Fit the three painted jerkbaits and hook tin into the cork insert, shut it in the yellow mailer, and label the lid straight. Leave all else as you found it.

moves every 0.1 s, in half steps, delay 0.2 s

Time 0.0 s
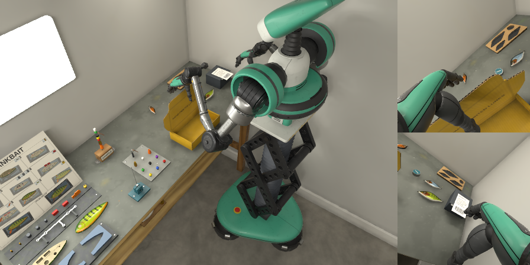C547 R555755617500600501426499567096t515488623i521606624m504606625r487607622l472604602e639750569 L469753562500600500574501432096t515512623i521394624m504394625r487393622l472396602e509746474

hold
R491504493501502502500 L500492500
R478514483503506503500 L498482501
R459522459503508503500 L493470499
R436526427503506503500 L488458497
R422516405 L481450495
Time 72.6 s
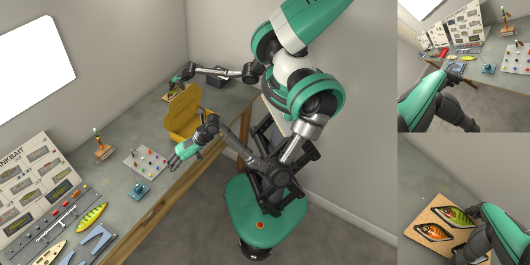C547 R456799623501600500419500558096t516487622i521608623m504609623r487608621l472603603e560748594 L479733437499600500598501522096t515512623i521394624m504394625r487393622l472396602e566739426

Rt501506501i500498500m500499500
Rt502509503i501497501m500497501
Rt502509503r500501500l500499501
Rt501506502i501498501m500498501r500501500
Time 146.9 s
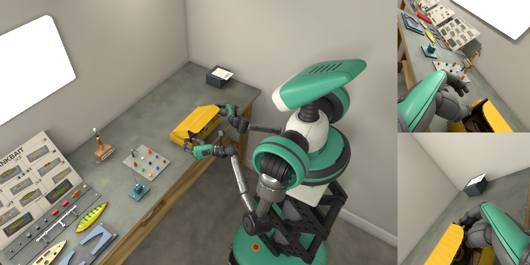C547 R508780562409526532533499594000t519542624i526556626m506555625r490543556l478542551e625789525 L479777501446526580583500556024t515473624i524433626m506434625r490460566l478461559e549788399

Ri497490496m497483490 L460448504473528509500
L461448532466540512500
L463452551461550515500e386436483
L469460559459556515500e382422489
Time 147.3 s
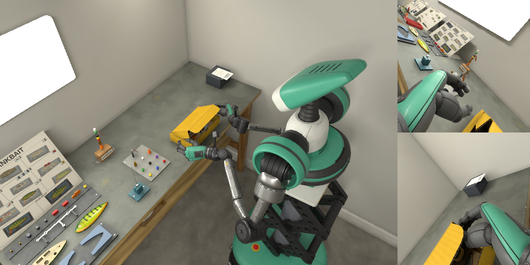C547 R508781562409526532533499594000t520542624i525556626m508555625r490543556l478542551e625789525 L472769496454532583588508546024t515473624i524433626m506434625r490460566l478461559e539782390

Rm498484491 L475468563461556515500e393418500
L479474568463558516500e408418513
L484478570466560517500e417418524
L489482570468560516500
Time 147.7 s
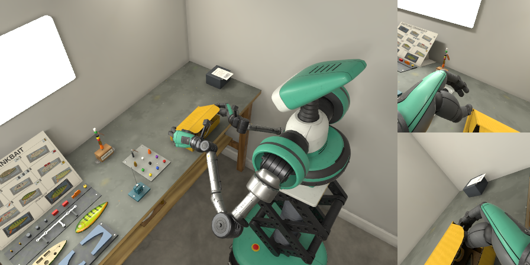C547 R508780562409526532533499594000t519542624i525556626m507555625r490543556l478542551e625789525 L467761508482553583596527504024t515473624i524433626m506434625r490460566l478461559e516768389

L490488569470560517500
L495492570472562521500
L499498570474562522500
L503502568474560522500
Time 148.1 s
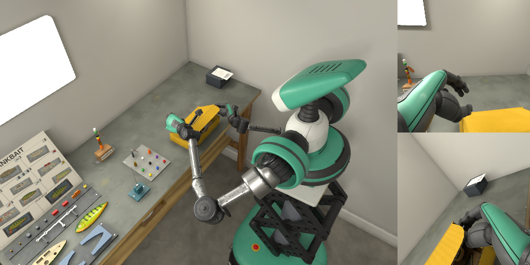C547 R508780562409526532533499594000t519542624i525556626m506555625r490543556l478542551e625789525 L465758523508571570583534456024t515473624i524433626m506434625r490460566l478461559e500752397

L509506568475560524500
L516512567479562526500
L521518565479562528500
L526524561480560530500
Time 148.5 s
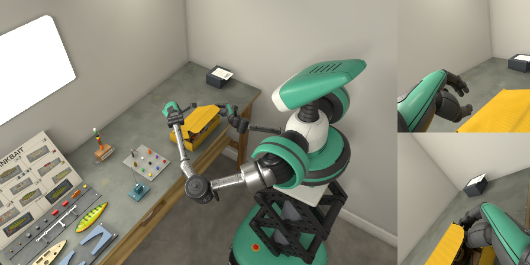C547 R508780562409526532533499594000t519542624i525556626m506555625r490543556l478542551e625789525 L466758534520584551554534423024t515473624i524433626m506434625r490460566l478461559e493742414

L528528555482558534500
L529536548483556536500
L525540539484548533500
L519542524489534524500
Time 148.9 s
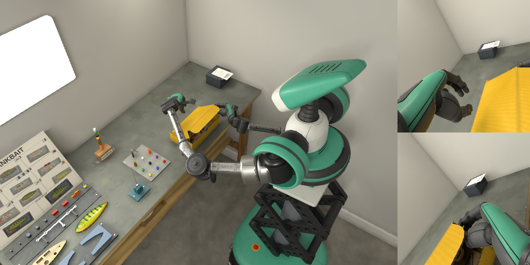C547 R508780562409526532533499594000t519542624i525556626m506555625r490543556l478542551e625789525 L471763547519594528507527404024t515473624i524433626m506434625r490460566l478461559e494739437

L510534513494522516500
L504520505
Rt501531483
hold
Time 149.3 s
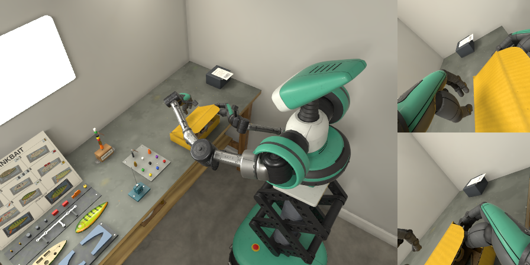C547 R508780562409526532533499594000t519542624i525556626m506555625r490543556l478542551e625789525 L475772554505599514471514405024t515473624i524433626m506434625r490460566l478461559e498736450

hold
Lt500496500i500504500m500504500
L503502497t500494499i500503499m500503499
L506504493498498501500t500499500i500502500m500501500
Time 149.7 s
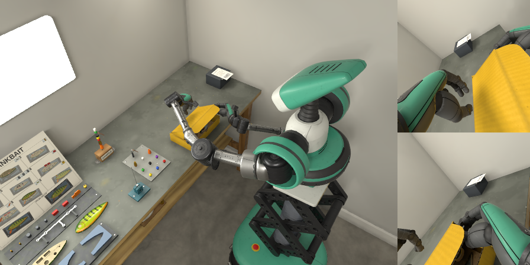C547 R508780562409526532533499594000t519542624i525556626m506555625r490543556l478542551e625789525 L475773554504599513470514406024t515473624i524433626m506434625r490460566l478461559e499737450

L508506492t500496499i500503499m500502499
L508506492500498500500t501489497i499506499m500506498r500500498l501499498
L508504494500498500500t500501500i500499500m500499500r500500501l501500500
L508504494500496500500t500496499i500502500m500502500r500500499
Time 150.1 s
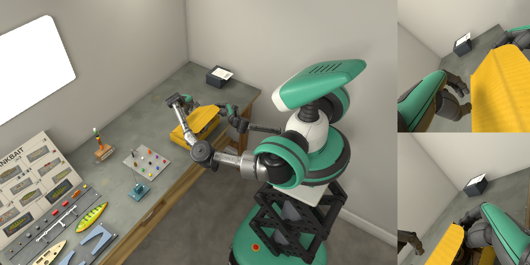C547 R508780562409526532533499594000t519542624i525556626m506555625r490543556l478542551e625789525 L477774552504599513471513405016t515468624i524437625m506437625r490460566l478461559e498738448

L507506495t499506502i500498501m500498502r500500501
L505508496l500500501
L503508497
L501506497
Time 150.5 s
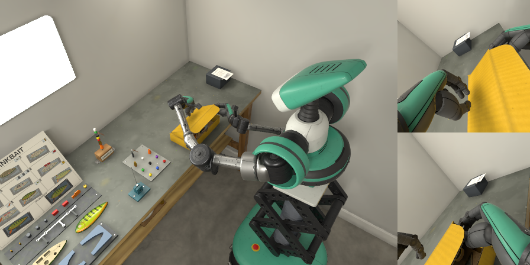C547 R508780562409526532533499594000t519542624i525556626m506555625r490543556l478542551e625789525 L478775551503599513473513405012t515466624i523439625m506439625r490460566l479461559e497739445

L501506497
L502506499500498500500
L502506499
L502506499
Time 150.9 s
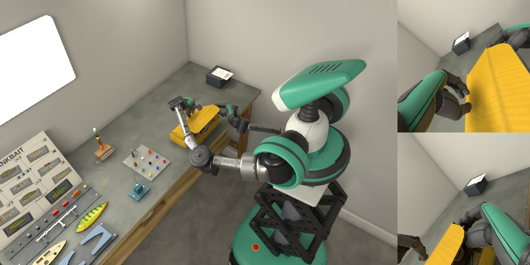C547 R508780562409526532533499594000t519542624i525556626m506555625r490543556l478542551e625789525 L479776551503599513473513405015t515468624i523438625m506438626r490460566l479461560e497740444

L500506500
R500500500500500500500 L500500500
Lt501501500
hold
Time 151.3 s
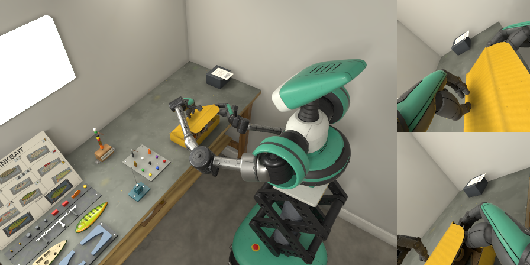C547 R508780562409526532533499594000t519542624i525556626m506555625r490543556l478542551e625789525 L479777551503599513474513404015t514468624i523438625m506438626r490460566l479461560e497741444

hold
Lt501501500
hold
Rt501526487i498492497m499488493
Rt500510496i499497499m499495498
Rt500499500i500501500m500501500 Lt501501501
Rt500499500i500501500m500501500
Rt500498500i500502500m500502500
Rt499498500i500502500m500502500
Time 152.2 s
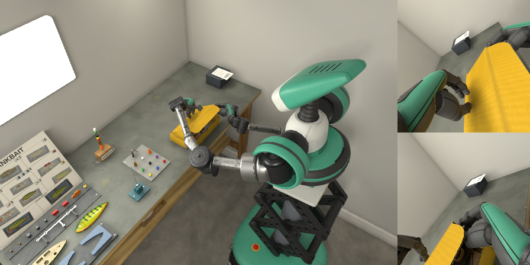C547 R508780562409526533533499594000t519541624i525557626m506556625r490543556l478542551e625789525 L479777551503599513474513404016t515468624i523438625m506438626r490460566l479461560e497741444

Rt499495500i500505500m500505500r500499501l500500501 Lt501502500
Rt497489500i499509499m500510500r500498504l500498503
Rm500508500r500499503l501498505
Rt497492500r500498506l501498506
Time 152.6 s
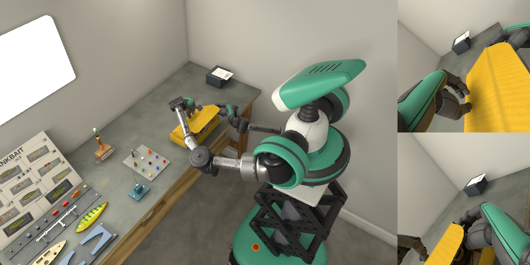C547 R508781562409526532533499594006t519538624i525559626m506559625r490543556l478542551e625789525 L479777551503599513474513404015t515468625i523438625m506438626r490460566l479461560e497741444

Ri500501500r500500504
Rr500500504l500500503
Rr500500502l500500502
Rr500500502
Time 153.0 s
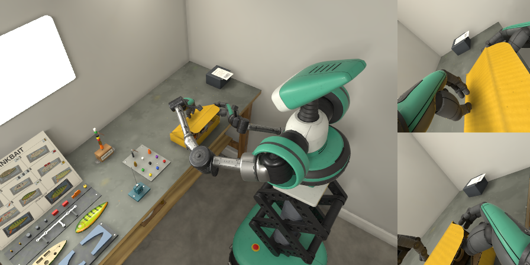C547 R508781562409526532533499594024t516528624i524567625m506566625r490541562l478540557e625789525 L479777551503599513473513405016t515469624i523438625m506438626r490460566l479461560e497741444

Rr500500502
Rr500500502
Rl501499501
R507498495r500499501
R515498489
R529494481
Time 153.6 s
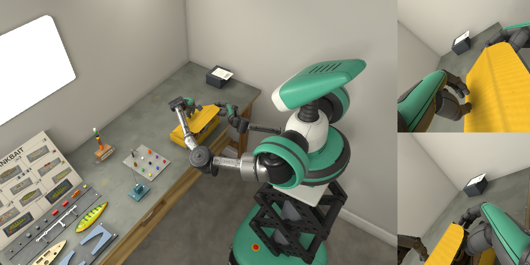C547 R508781562409526532533499594024t516527624i524566625m506566625r490541566l478539559e625789525 L479777551503599513473513405016t515469624i523438625m506438626r490460566l479461560e497741444

R542490476
R556486489
R565480509e561492515
R560476529e557486526
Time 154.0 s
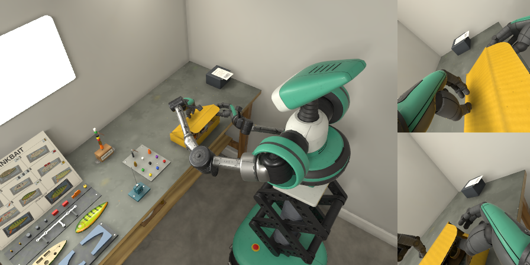C547 R514779558409526532533499594024t516527624i524566625m506566625r490540566l479539560e630790523 L479777551503599513473513404016t515469624i523438625m506438626r490460566l479461560e497741444

R547476539502500499500e544484527 Lt502502501
R518464536509498490500e511488532
R489452524516494476500e477490538
R466448517524486464500e456488549
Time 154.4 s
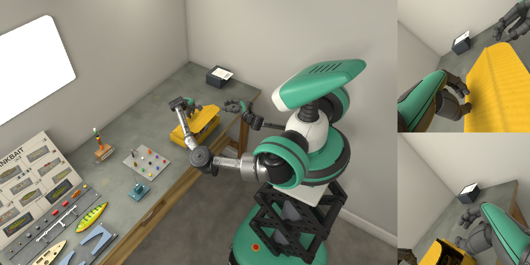C547 R526775563409526532533499594024t516527624i524566625m506566625r490540566l479539560e642787528 L479777551503599513473513405016t515469624i523438625m506438626r490460566l479461560e497741444

R454454515529480455500e446482558
R451460508529476451500e443476561
R450462500528474449500e440470558
R451464488528472449500e437468551
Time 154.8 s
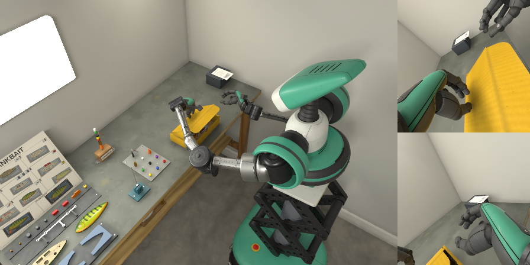C547 R521765567415543530521477595024t516527624i524566625m506566625r490540566l479539560e634785538 L479777551503599513473513405016t515468625i523438625m506438626r490460566l479461560e497741444

R451468477526472450500e434466543 Lt501502500
R452470464525470450500
R452472453525468450500
R453476435523466451500
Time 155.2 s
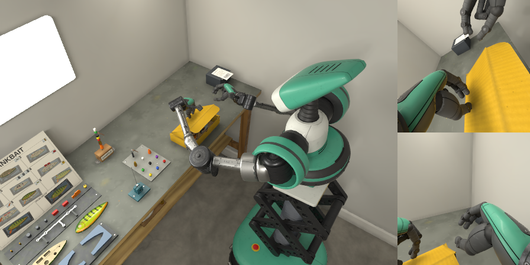C547 R511759565430567526490455589024t516527624i524566625m506566625r490540566l479539560e621778549 L479777551503599513473513404016t515469625i523438625m506438626r490460566l479461560e497741444

R455480419521464452500
R460488406521464456500e420462497
R467496401518464462500e431466490
R476506417512472473500e448480485
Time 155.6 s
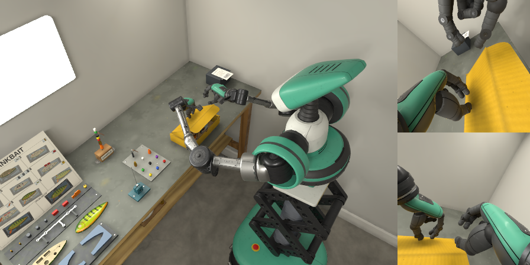C547 R501755552452585524452452573024t516527624i524566625m506566625r490540566l479539560e603770552 L479777551503599513473513404016t515469624i523438625m506438626r490460566l479461560e497741444

R485512444507480482500
R493510473
R496502491499496498500
hold
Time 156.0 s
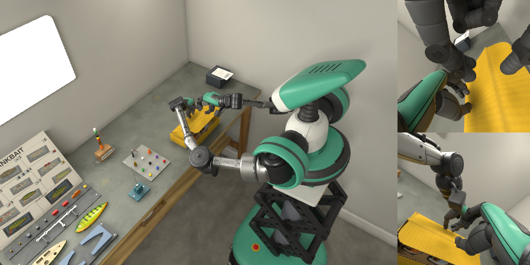C547 R496756534467591525428458556024t516527624i524566625m506566625r490540566l479539560e592765549 L479777551503599513473513405016t515468624i523438625m506438626r490460566l479461560e497741444

hold
R511518500500494500500t499497500i499503500m500503500
R520536500500490500500t499491500i499509500m500509500
R513534501
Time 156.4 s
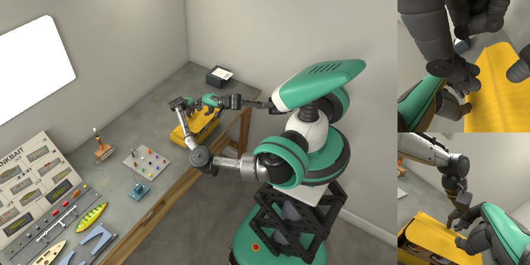C547 R495756533468591525427459555024t516527624i524566625m506566625r490540566l479539560e591765549 L479777551503599513473513404016t515469624i523438625m506438626r490460566l479461560e497741444

R502522504t500494500i500506500
R495516504
R496512502 L498500501
R500510500 L491498504503500503500
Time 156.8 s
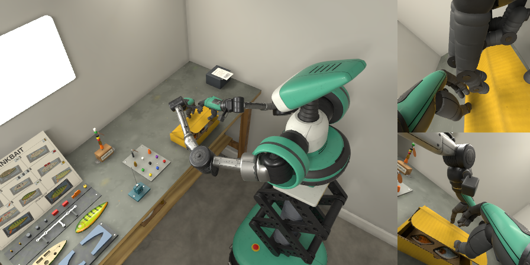C547 R498763534466591523425459552041t515519624i523575625m506575625r490540566l479539560e597768550 L479777551503599513473513404016t515469624i523438625m506438626r490460566l479461560e497741444

R500512500 L482500508510498509500t501502501
R500514500 L469510513515498515500t499500500
R501514497t500498501 L460524517519498520500t499499500
R501510497 L456532519519496520500
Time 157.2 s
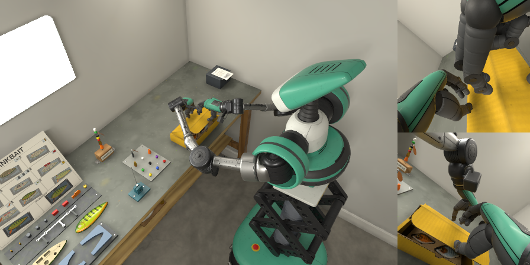C547 R497765534467591523425459552041t515519624i523575625m506575625r490540566l479539560e598769550 L477777552500599516474516405018t516470625i523438625m506438626r490460566l479461560e497741444

L460534517519496518500t500499500
L474536511512498512500
Rt501498500 L488538503507498506500
L501530497503500503500
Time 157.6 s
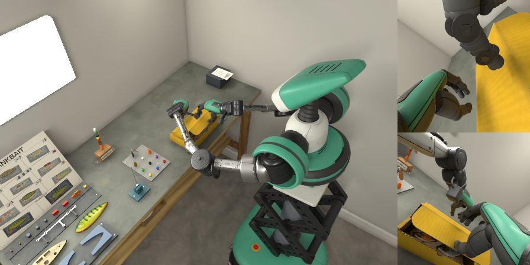C547 R497767534467591523425459552041t514519625i523575625m506575625r490540566l479539560e599770550 L467783556487595529473525407017t515469625i523438625m506438626r490460566l479461560e499745444

Rt501497500 L510520493
hold
Rt501498500
hold
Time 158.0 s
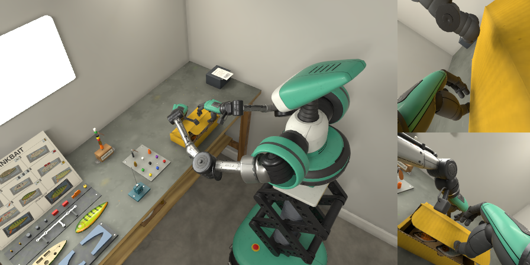C547 R497767534467591523425459552042t515518625i523575625m506575625r490540566l479539560e599770550 L467789556484593532472527408016t515469625i523438625m506438626r490460566l479461560e500749443

L502502499t502501500
R500502500
R500512500
R499522503 L502502499
R497528503t501500500 Lt503502500
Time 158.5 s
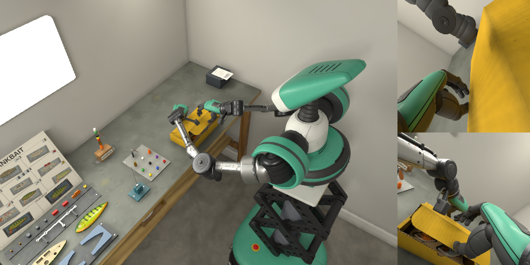C547 R497768534467591523425459552043t515517624i523575625m506575625r490540566l479539560e599770550 L467789556484593532472527408015t514468624i523438625m506438626r490460566l479461560e500749443

R493528505
R489526509
R485522511 Lt504503501
R482518514t501503500e500494504
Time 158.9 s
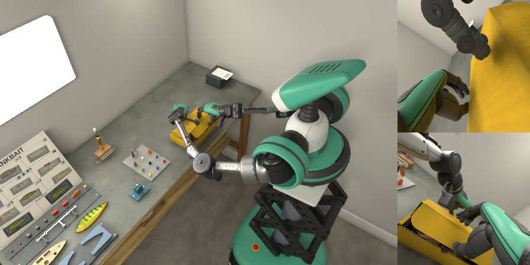C547 R497773534467592523424460552044t515516624i523575625m506575625r490540566l479539560e600771549 L467789556484593532472527408015t514468624i523438625m506438626r490460566l479461560e500749443

R478516516
R479520518t501506500 Lt505503501
R480524515t501508500
R485524511t501509500
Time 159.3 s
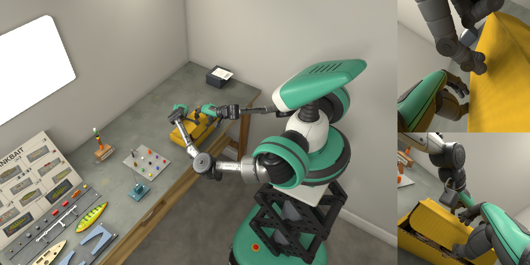C547 R493776536467592523424460552048t515513624i523575625m506575625r490540566l479539560e600770549 L467789556484593532472527408015t514468624i523438625m506438626r490460566l479461560e500749443

R493520505t501510499 Lt506503501
R501518502t501510499
R504518498t501510499
R507522497t500505500i500498500m500497500
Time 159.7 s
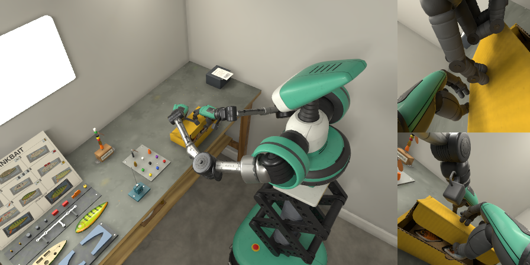C547 R491780537467592523424460552045t515516624i523575625m506576625r490540566l479539560e600771549 L467789556484593532472527408016t514469624i523438625m506438626r490460566l479461560e500749443

R509522496498500496500t500507499i500496499m500494499r500500498l500501498
R509520496488500481500r500500497l500500497 Lt506503501
R509514496477500466500i500495500
R507510497475500461500m499493499r500500497l500500497
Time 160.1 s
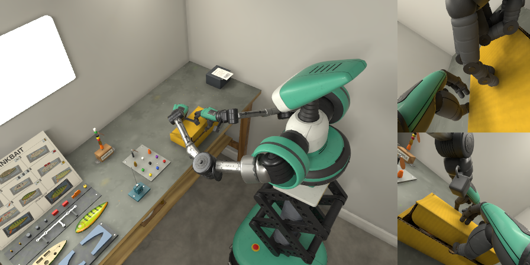C547 R493783537467591523424459552048t515515625i524577625m507579625r490540566l479539560e602772548 L467789556484593532472527408016t514469624i523438625m506438626r490460566l479461560e500749443

R505512496475500463500r500501498 Lt505502500
R503512497479500470500t500508499i499496499m500495499r500501498e468484496
R504514498484500478500t500507499i499495499m500496499r500501498l500501498
R504512498t500496501i500501500m500503501r500501503l500500503 Lt503502500
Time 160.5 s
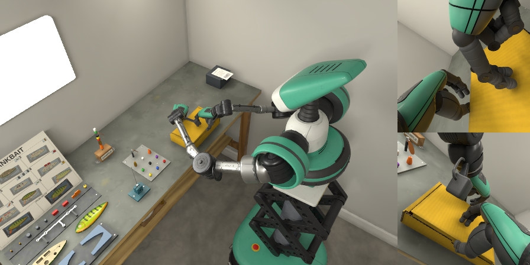C547 R495786535493600505418491556038t515521624i524575626m506573625r490541562l479539556e595770547 L467789556484593532472526408016t517469625i523438625m506438626r490460566l479461560e500749443

R504514498498500494500l500500503 Lt502502500
R502512499i500502500l500500503 L498504501
Rr500500502l500500502 L493500505t501502501
R501500502i500501501m500502501r500499501 L490492507
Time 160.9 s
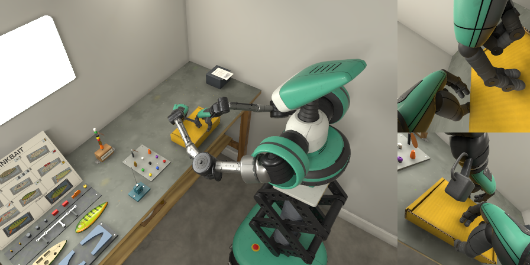C547 R496787535499600500418499557039t515520624i523575625m506574625r490542564l478539558e593769547 L467789556484593532472526408016t517469624i523438625m506438626r490460566l479461560e500749443

R501490502 L490478507
R502476499503500503500m500502501r500499501l501500501 L492460506t498499500
R505460496505500507500 L497448503t497498499
R510454493507500512500i500499500m500500499 L502442499
